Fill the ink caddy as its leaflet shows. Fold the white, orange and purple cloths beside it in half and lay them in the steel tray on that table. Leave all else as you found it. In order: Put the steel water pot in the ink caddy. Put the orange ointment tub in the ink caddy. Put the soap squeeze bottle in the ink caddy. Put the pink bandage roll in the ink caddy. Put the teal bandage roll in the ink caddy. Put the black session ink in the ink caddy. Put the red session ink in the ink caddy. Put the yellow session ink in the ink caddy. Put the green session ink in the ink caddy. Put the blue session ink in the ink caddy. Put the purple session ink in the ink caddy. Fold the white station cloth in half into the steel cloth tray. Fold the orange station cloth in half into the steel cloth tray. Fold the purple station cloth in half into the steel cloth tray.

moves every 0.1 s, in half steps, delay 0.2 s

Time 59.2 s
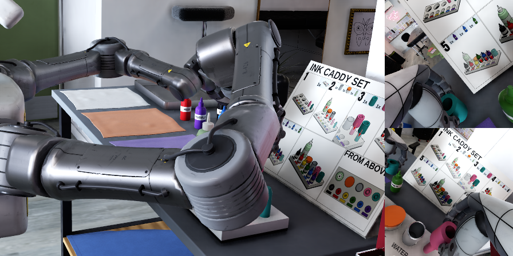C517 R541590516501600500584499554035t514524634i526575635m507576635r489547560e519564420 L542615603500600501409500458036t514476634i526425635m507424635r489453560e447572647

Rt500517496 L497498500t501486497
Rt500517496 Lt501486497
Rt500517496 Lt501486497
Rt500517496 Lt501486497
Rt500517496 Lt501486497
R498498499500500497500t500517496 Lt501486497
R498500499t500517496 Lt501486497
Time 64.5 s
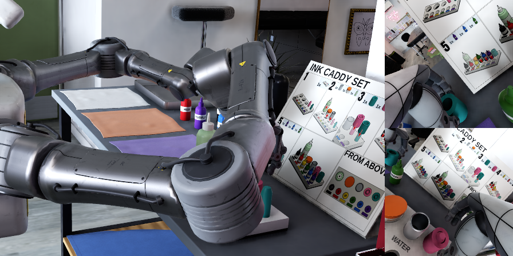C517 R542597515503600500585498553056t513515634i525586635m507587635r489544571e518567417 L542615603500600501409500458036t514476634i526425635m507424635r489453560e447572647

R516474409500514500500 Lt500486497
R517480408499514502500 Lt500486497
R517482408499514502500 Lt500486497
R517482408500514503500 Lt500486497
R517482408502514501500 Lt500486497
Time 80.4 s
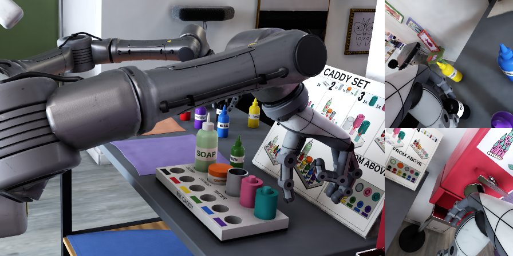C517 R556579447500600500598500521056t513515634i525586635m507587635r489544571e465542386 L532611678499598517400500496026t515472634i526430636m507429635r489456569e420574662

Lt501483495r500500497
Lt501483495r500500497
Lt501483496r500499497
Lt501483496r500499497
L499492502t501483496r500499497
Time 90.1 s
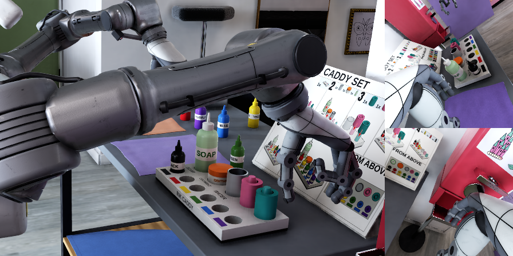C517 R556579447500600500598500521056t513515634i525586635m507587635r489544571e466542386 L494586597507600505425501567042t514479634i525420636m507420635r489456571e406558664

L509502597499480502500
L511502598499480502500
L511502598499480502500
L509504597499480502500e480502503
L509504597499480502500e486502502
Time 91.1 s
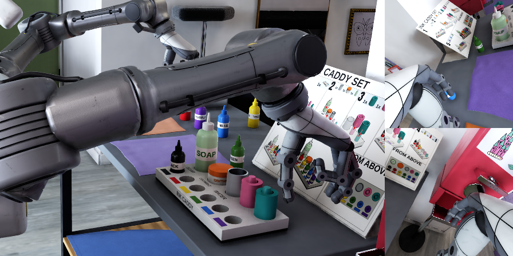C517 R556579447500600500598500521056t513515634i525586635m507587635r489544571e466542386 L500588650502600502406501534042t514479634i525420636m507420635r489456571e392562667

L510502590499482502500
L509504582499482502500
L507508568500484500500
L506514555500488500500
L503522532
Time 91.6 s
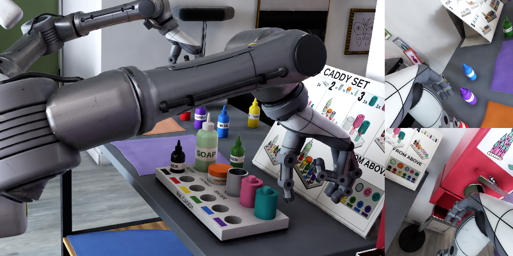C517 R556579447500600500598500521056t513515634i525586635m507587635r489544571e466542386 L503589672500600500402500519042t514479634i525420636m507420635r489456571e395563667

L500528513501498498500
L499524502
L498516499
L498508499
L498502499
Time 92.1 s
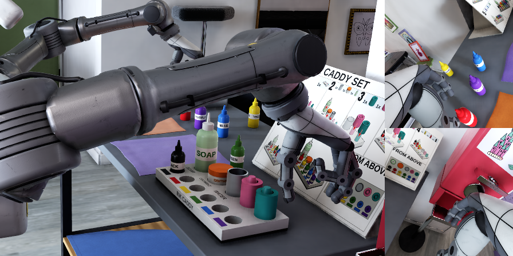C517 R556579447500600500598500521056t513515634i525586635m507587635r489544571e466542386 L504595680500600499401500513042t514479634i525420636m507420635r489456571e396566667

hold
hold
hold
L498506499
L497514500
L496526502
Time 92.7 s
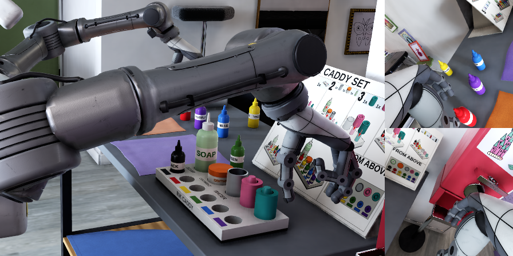C517 R556579447500600500598500521056t513515634i525586635m507587635r489544571e466542386 L504596680500600500401500513042t514479634i525420636m507420635r489456571e396567667

L496534502
L497538500e496508502
L498538499
L498534499
L497530500
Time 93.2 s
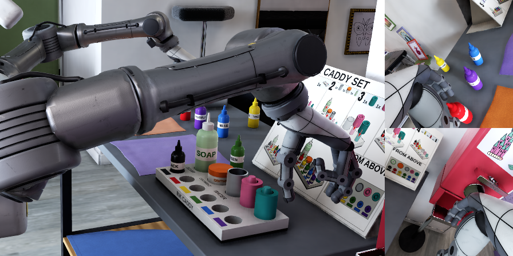C517 R556579447500600500598500521056t513515634i525586635m507587635r489544571e466542386 L503604680500600500401500513042t514479634i525420636m507420635r489456571e394569668

L497520500
L497512500
L498504499
hold
hold
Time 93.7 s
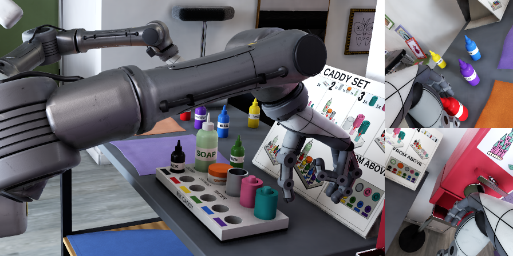C517 R556579447500600500598500521056t513515634i525586635m507587635r489544571e465542386 L503611680500600500401500513042t514479634i525420636m507420635r489456571e393571668

hold
Lt501496500i500504500m500503500
Lt501495500i500506500m500505500
Lt501495500i500506500m500505500
Lt501496500i500506500m500505500
Lt501496500i500506500m500505500
Lt501496500i500506500m500505500
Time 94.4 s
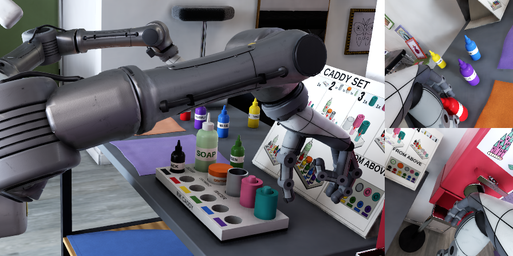C517 R556579447500600500598500521056t513515634i525586635m507587635r489544571e465542386 L503611680500600500401500513031t515473634i525427636m507425635r489456571e393571668

Lt500497499i500502499m500501499
Lt501490497i499504498m500503498r500500498
Lt501483495i499507497m500506497r500500497
Lt501483496i499509498m500507498r500500497
Lt501484496r500500497
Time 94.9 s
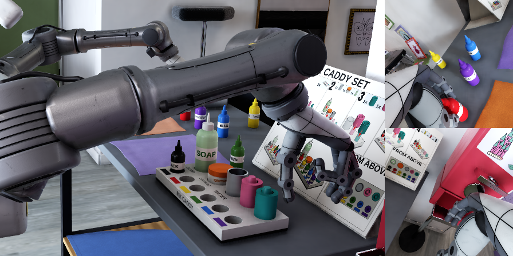C517 R556579447500600500598500521056t513515634i525586635m507587635r489544571e465542386 L503611680500600500401500513028t515472634i526429635m507428635r489456570e393571668

Lt501485496r500500497
Lt501485496m499508497r500500497
Lt501485496i498509497r500499497
Lt501485496r500499497
L498492499t501484496r500499497
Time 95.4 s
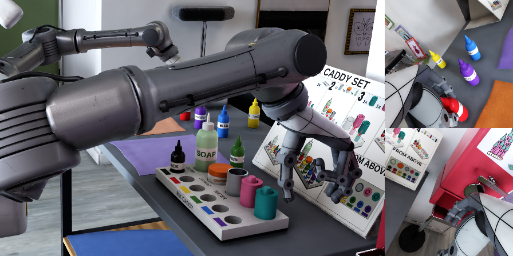C517 R556579447500600500598500521056t513515634i525586635m507587635r489544571e465542386 L503611680500600500401500513026t515471634i526430636m507428635r489456565e393571668

L498484499t501484496m500507498
L498472499t501484496r500499498
L497458500t501484496
L498444499t501484496r500499499
L498430496t501484496
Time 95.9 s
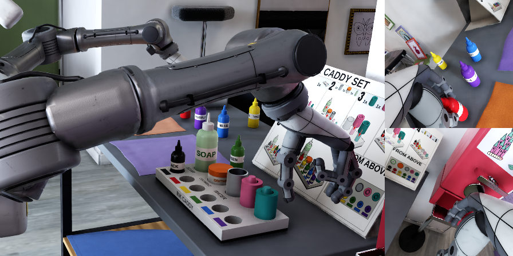C517 R556579447500600500598500521056t513515634i525586635m507587635r489544571e465542386 L504608680500600500401501513026t515471634i526430635m506429635r489455561e394570668

L496426479t501484496
L489430454500502500500t501484496
R498498499 L485446431t501484496
L483466417500504500500t501484496e487480498
L483484407499506502500t501484496e487484498
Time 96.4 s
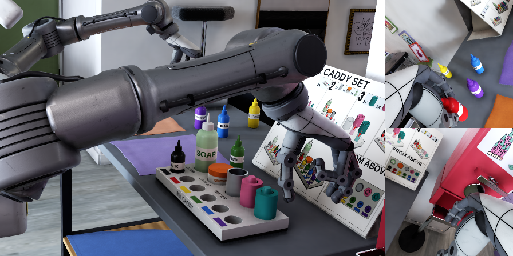C517 R556579447500600500598500521056t513515634i525586635m507587635r489544571e466542386 L502590674501600500401501514026t515471634i526430635m506429635r489454560e394563667

L481490403499506502500t500484496e487486498
L481492403500504500500t500484496e491488498
L482490401500506500500t500484496
L482490404497506500500t500484496
L482492404497506500500t500484496
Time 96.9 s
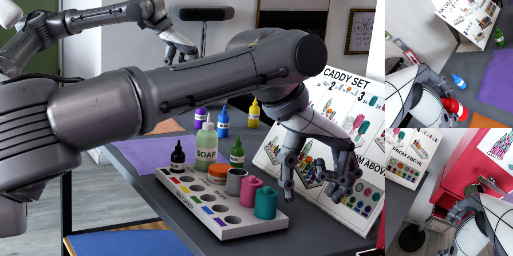C517 R556579447500600500598500521056t513515634i525586635m507587635r489544571e466542386 L499586652500600501402500517026t515471634i526430635m506429635r489454560e390560667

L482492404t500484496
L481490403499504502500t500484496
L481488403499506502500t500484496
L481490403498506499500t500484496e525486494
L482490404498506499500t500484496e529484492
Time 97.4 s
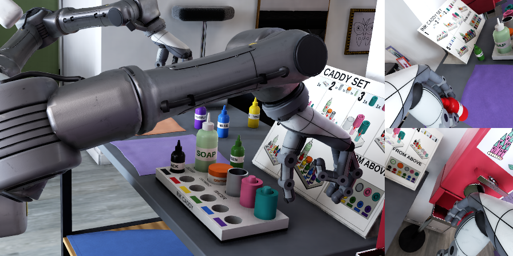C517 R556579447500600500598500521056t513515634i525586635m507587635r489544571e466542386 L495584627500600501402500521026t515471634i526430635m506429635r489454560e392558666

L481490406t500484496
L482490404499506502500t500484496
L485490404t500484496
L491492403498506499500t500484496
L498494403498506499500t500484496
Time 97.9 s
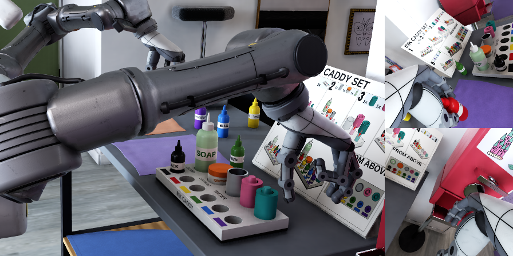C517 R556579447500600500598500521056t513515634i525586635m507587635r489544571e466542386 L491582602500600501403500526026t515471634i526430635m506429635r489454560e400554664

L507496405t500484496
L514496405497504500500t500484496
L523498407498506499500t500484496e586484459
L530500410t499484496
L538500413498504496500t499484496
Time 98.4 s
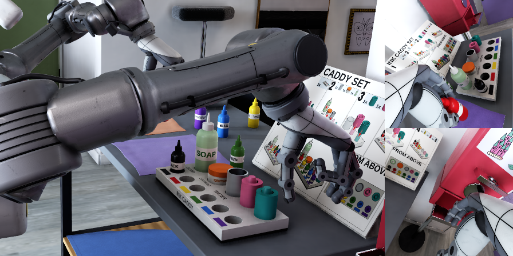C517 R556579447500600500598500521056t513515634i525586635m507587635r489544571e466542386 L492581576500600500405500530026t515471634i526430635m506429635r489454560e419550657

L542502414t499484496
L545504417497504498500t499484496
L544506418497504498500t499484496
L536522432t499484496
L523546457498502496500t499484496
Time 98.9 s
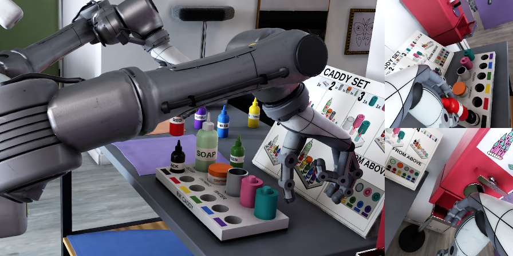C517 R556579447500600500598500521056t513515634i525586635m507587635r489544571e466542386 L502581553501600499406501533026t515471634i526430635m506429635r489454560e442547643

L512562481t499484496
L502562497t499484496
L497554500t499484496
L497544500t499484496e505528506
L497532500t499484496
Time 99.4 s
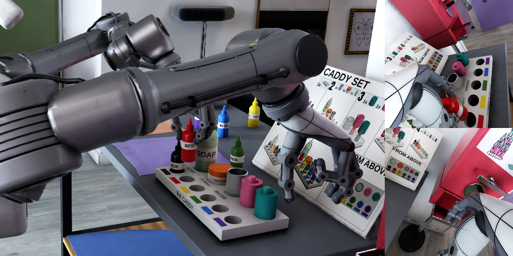C517 R556579447500600500598500521056t513515634i525586635m507587635r489544571e466542386 L509593543502600498406503535026t515471634i526430635m506429635r489454560e453554636

L498520503t499484496
L496512502t499484496
Lt499484496
Lt499484496
Lt499484496
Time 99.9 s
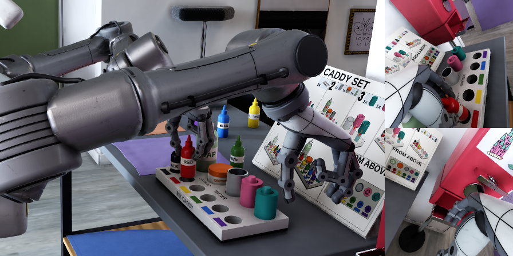C517 R556579447500600500598500521056t513515634i525586635m507587635r489544571e466542386 L508602543503600498406503535026t515471634i526430635m506429635r489454560e454560637

Lt499484496
L499498502t499484496
L499498502502500501500t498484496
L500502500504500501500t498484496
L498506499504500501500t498484496
L497510500t498484496
L499512502t498484496
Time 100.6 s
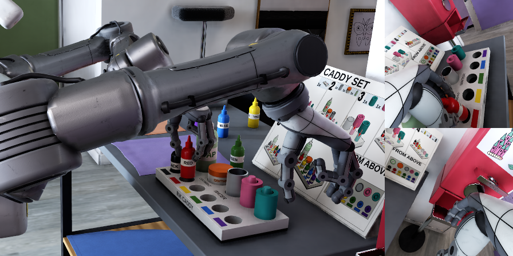C517 R556579447500600500598500521056t513515634i525586635m507587635r489544571e466542386 L509602543502600500406502535026t515471634i526430635m506429635r489454560e454559636

L499516502t498484496
L497516500t498484496
L497516500t498484496
L497514500t498484496
L497510500t498484496
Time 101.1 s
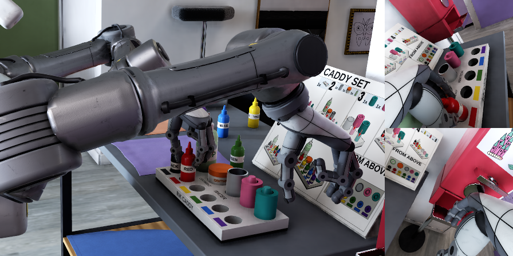C517 R556579447500600500598500521056t513515634i525586635m507587635r489544571e466542386 L509606543502600500406501535026t515471634i526430635m506429635r489454560e455562637

L496506502t498484496
Lt498484496
L499500502t498484496
Lt498484496
Lt498484495
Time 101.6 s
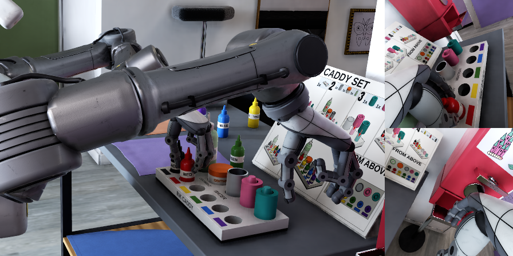C517 R556579447500600500598500521056t513515634i525586635m507587635r489544571e466542386 L509608543502600500406501535026t515471634i526430635m506429635r489454560e455564637

L497498500t498484495
Lt499492498i499504499m500503499
Lt500500501i500501500m500501500
Lt500501500i500499500m500499500
hold
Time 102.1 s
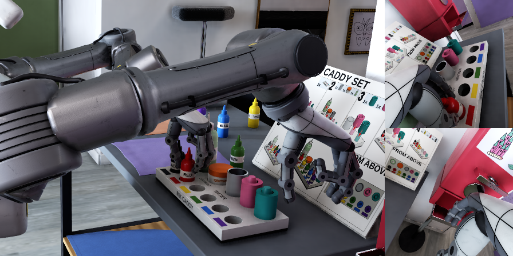C517 R556579447500600500598500521056t513515634i525586635m507587635r489544571e466542386 L509609543502600500406501535027t515472634i525430635m506429635r489454560e455564637

Lt500500499i500499500m500499500
Lt500501500i500499500m500499500
Lt499504500i500495500m500495500
Li500496500m500496500
Lt500502500i500496500m500497500r500501504
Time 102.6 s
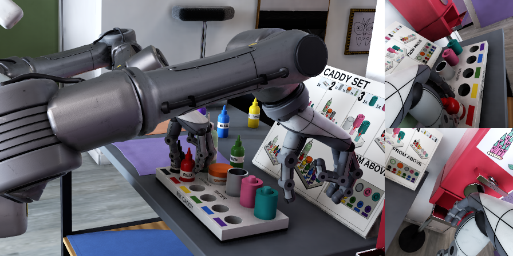C517 R556579447500600500598500521056t513515634i525586635m507587635r489544571e466542386 L509609543502600500406501535030t515474634i526428636m506427635r489454560e455564637

Lr500503506
Lr500503507
Lr500501506
Lr500500505
Lt500499500
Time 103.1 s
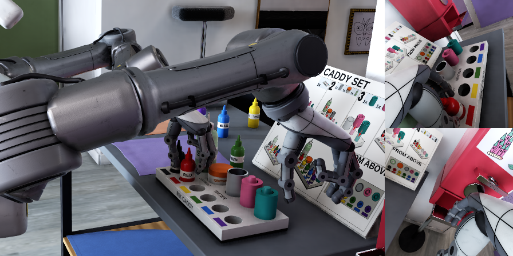C517 R556579447500600500598500521056t513515634i525586635m507587635r489544571e466542386 L509609543502600500406501535038t514477634i526423636m506423635r489457566e455564637

hold
L497494500
L497486500
L497472500
L497460500
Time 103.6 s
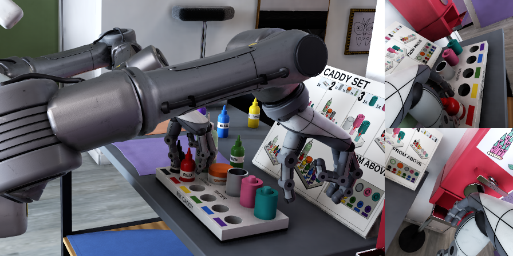C517 R556579447500600500598500521056t513515634i525586635m507587635r489544571e466542386 L509608543502600500406502535037t514476634i526423636m506423635r489457571e455563637

L496444502
L495432504
L489424514
L479424532
L469428551
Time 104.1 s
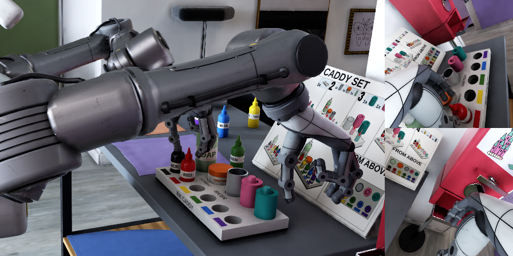C517 R556579447500600500598500521056t513515634i525586635m507587635r489544571e466542386 L508595543502600500406502535037t514476634i526423636m506423635r489457571e452553637

L465436563500498500500e435462539
L469450574502494501500
L476466585500490503500
L484482591500488503500
L490494596499484502500
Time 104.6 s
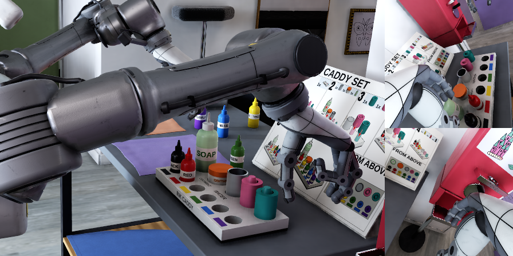C517 R556579447500600500598500521056t513515634i525586635m507587635r489544571e466542386 L501579558502600501405502532037t514476634i526423636m506423635r489457571e436546647

L496502598499482502500
L499504597502482501500
L509504594502484501500
L517504593502482501500
L527506590500482500500
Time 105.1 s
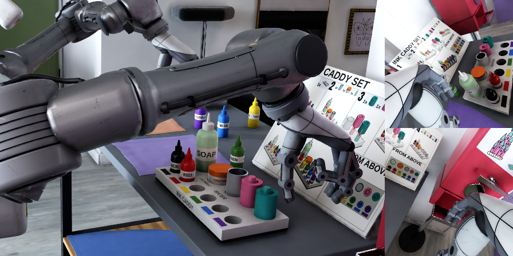C517 R556579447500600500598500521056t513515634i525586635m507587635r489544571e466542386 L500579580501600500402501520037t514476634i526423636m506423635r489457571e422549656

L535508587500484500500
L542508584500484500500e492510507
L550508580503484500500
L554506578501484498500
L553510575501486498500
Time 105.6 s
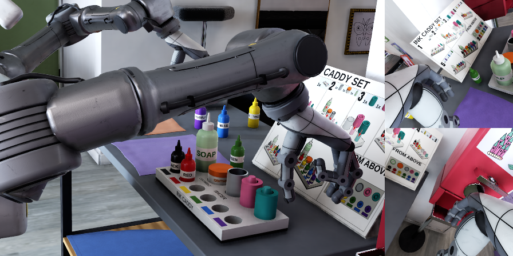C517 R556579447500600500598500521056t513515634i525586635m507587635r489544571e466542386 L508581604500600499400500505037t514476634i526423636m506423635r489457571e415553660

L552510577501486498500
L554510578501486498500
L555508577501484498500
L556508575502484497500
L553508575502486497500e531508489
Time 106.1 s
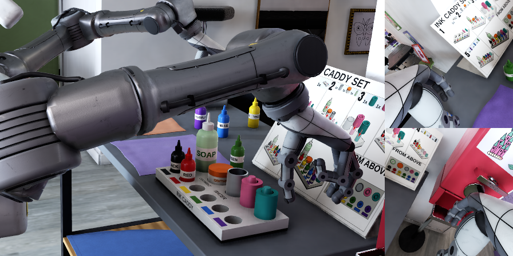C517 R556579447500600500598500521056t513515634i525586635m507587635r489544571e466542386 L524583626499600499400499491037t514476634i526423636m506423635r489457571e421557659

L555508577501486498500e534508485
L555506577501484498500e542508481
L555508577501484498500e547508478
L553508575502486497500
L555508574502486497500
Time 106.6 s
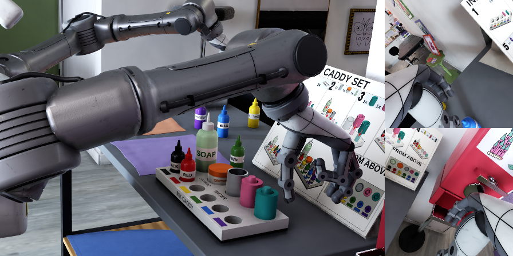C517 R556579447500600500598500521056t513515634i525586635m507587635r489544571e466542386 L538586646499600499403499477037t514476634i526423636m506423635r489457571e430559655

L553508573502486497500
L551506569502486497500
L543508560504488498500
L535514547503490500500
L524520531501492498500
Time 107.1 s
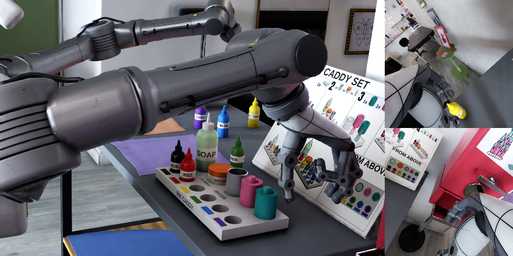C517 R556579447500600500598500521056t513515634i525586635m507587635r489544571e465542386 L552589665500600499406499466037t514476634i526423636m506423635r489457571e444561646

L512526514
L502526504
L497520500
L497512500
hold
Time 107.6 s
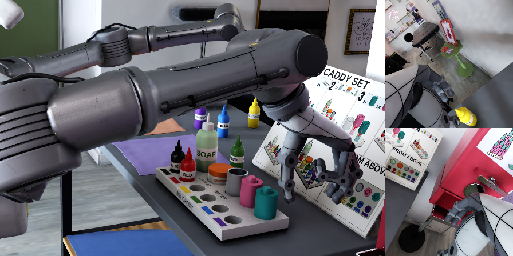C517 R556579447500600500598500521056t513515634i525586635m507587635r489544571e465542386 L557594671500600499408499462037t514476634i526423636m506423635r489457571e449564643

hold
hold
hold
L497506500t499504500i500496500m500496500
L497514500
L496526502
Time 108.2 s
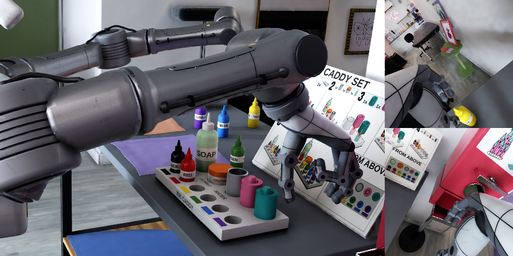C517 R556579447500600500598500521056t513515634i525586635m507587635r489544571e465542386 L557596671500600500408500462038t514476634i526422636m506423635r489457571e448565644

L496534502e496514505
L496538502
L497536500
L497534500
L496530499
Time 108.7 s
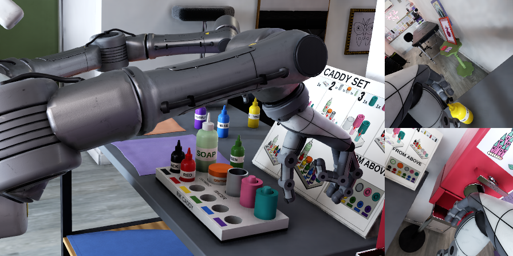C517 R556579447500600500598500521056t513515634i525586635m507587635r489544571e465542386 L557604671500600500408500462045t514480634i526419636m506419635r489457571e447569646

L496522499
L497512500
L497506500
hold
hold
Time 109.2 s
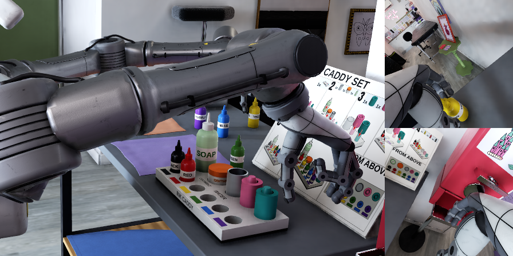C517 R556579447500600500598500521056t513515634i525586635m507587635r489544571e465542386 L557610671500600500408500462045t514480634i526419636m506419635r489457571e446572647

hold
Lt501496500i500504500m500504500
Lt501494500i500505500m500505500
Li500505500m500505500
Lt501496500i500505500m500505500
Lt500497500i500505500m500505500
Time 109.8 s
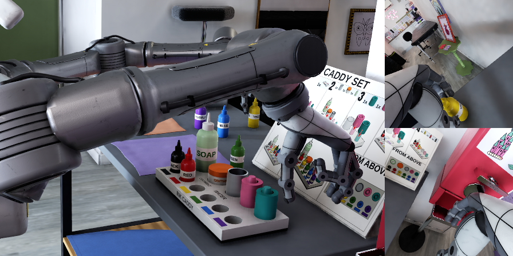C517 R556579447500600500598500521056t513515634i525586635m507587635r489544571e465542386 L557610671500600500408500462035t514475634i526423636m506424635r489457571e446572647

Lt500497500i500506500m500505500
Lt501497500i500506500m500505500
Lt500501500i500503500m500500499
Lt500494499i499502499m500503499
Lt501486497i499505498m500505498r500500497
